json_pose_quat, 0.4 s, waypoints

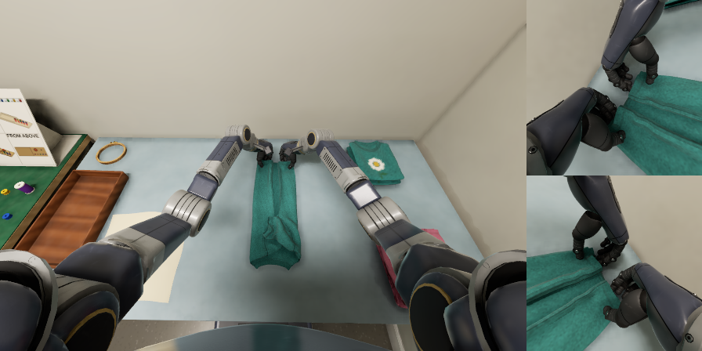R 632 -102 16, -11 6 -99, 86 51 -7, 28, tips 15 25 124, 21 67 126, 4 70 124, -13 66 122, -28 69 109. L 639 -6 17, -12 -4 -99, -79 60 7, 28, tips 16 -25 125, 21 -67 125, 4 -68 125, -12 -68 122, -28 -69 109. Base. Head 0 55. Camera 105 0 679, 57 0 -82, 0 -100 0
{"right": {"position": [0.632, -0.102, 0.016], "rotation": [0.063, -0.494, -0.867, 0.003], "gripper": 0.028, "thumb": [0.015, 0.025, 0.124], "index": [0.021, 0.067, 0.126], "middle": [0.004, 0.070, 0.124], "ring": [-0.013, 0.066, 0.122], "little": [-0.028, 0.069, 0.109]}, "left": {"position": [0.639, -0.006, 0.017], "rotation": [0.063, 0.445, -0.893, -0.009], "gripper": 0.028, "thumb": [0.016, -0.025, 0.125], "index": [0.021, -0.067, 0.125], "middle": [0.004, -0.068, 0.125], "ring": [-0.012, -0.068, 0.122], "little": [-0.028, -0.069, 0.109]}, "base": [0.000, 0.000, 0.000], "head": [0.001, 0.960]}

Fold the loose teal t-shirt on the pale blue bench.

{"right": {"position": [0.624, -0.106, 0.011], "rotation": [0.068, -0.494, -0.867, 0.008], "gripper": 0.017, "thumb": [0.015, 0.030, 0.125], "index": [0.021, 0.057, 0.126], "middle": [0.004, 0.064, 0.125], "ring": [-0.013, 0.057, 0.122], "little": [-0.027, 0.061, 0.109]}, "left": {"position": [0.632, -0.002, 0.012], "rotation": [0.067, 0.444, -0.893, -0.014], "gripper": 0.013, "thumb": [0.015, -0.033, 0.125], "index": [0.021, -0.059, 0.125], "middle": [0.004, -0.061, 0.126], "ring": [-0.012, -0.060, 0.122], "little": [-0.028, -0.060, 0.109]}}
